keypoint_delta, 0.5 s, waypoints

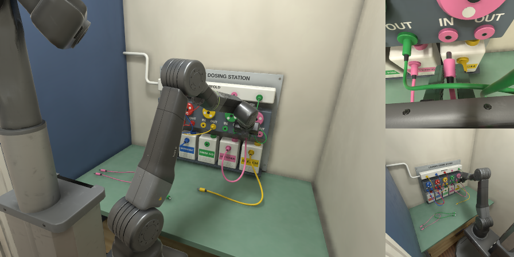R 286 397 1000, 25 70 67, 94 0 -35, 16. Base. Camera 663, 1 35 94, 100 -4 0

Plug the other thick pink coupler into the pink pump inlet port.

R507497516514503493484503504
